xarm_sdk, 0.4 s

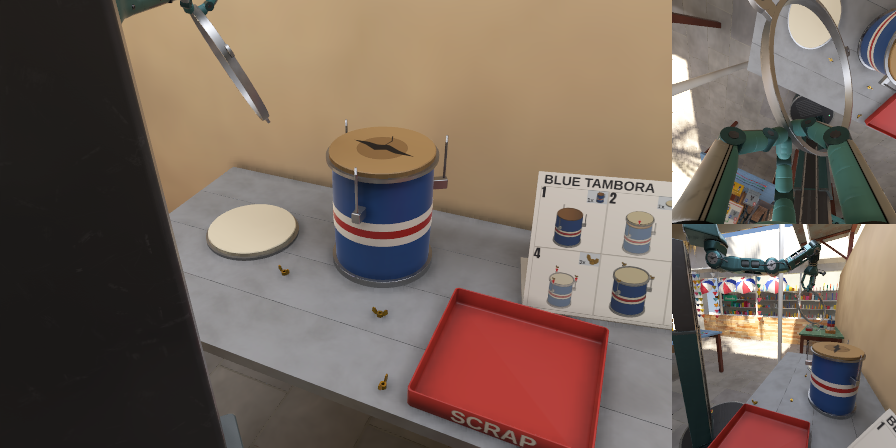R 623 -215 622, -3 27 -96, -82 -56 -13, 1, tips 0 -4 145, 13 7 152, -7 4 146. Base. Camera -455 -109 831, 79 -27 -55, -35 -94 -4
arm.set_servo_cartesian([622.6, -214.9, 621.9, -172.2, 13.8, -53.7])
arm.set_gripper_position(5)
arm.move_thumb(0.0, -3.8, 144.8)
arm.move_index(12.8, 7.4, 151.5)
arm.move_middle(-6.5, 3.8, 145.9)
base.move(0.0, 0.0, 0.0)

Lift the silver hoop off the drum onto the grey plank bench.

arm.set_servo_cartesian([615.4, -221.6, 610.4, -172.5, 14.2, -53.8])
arm.set_gripper_position(153)
arm.move_thumb(0.0, 13.6, 132.3)
arm.move_index(-23.2, -13.5, 116.0)
arm.move_middle(22.0, -13.0, 120.2)
base.move(-0.2, 0.0, 0.0)
